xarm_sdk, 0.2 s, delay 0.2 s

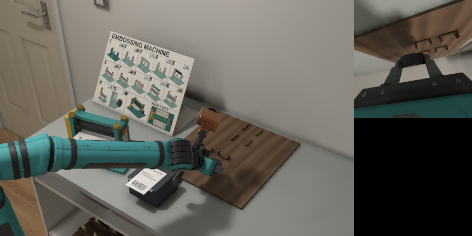R 511 -420 73, 68 -30 -67, 42 91 1, 54. Base. Camera -660 -690 1117, 77 26 -58, 29 -96 -3
arm.set_servo_cartesian([510.7, -419.7, 73.2, 178.7, 47.8, 154.4])
arm.set_gripper_position(418)
base.move(0.0, 0.0, 0.0)

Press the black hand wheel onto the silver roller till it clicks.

arm.set_servo_cartesian([512.3, -390.6, 76.9, 176.0, 31.8, 140.9])
arm.set_gripper_position(341)
base.move(0.1, 0.0, 0.0)
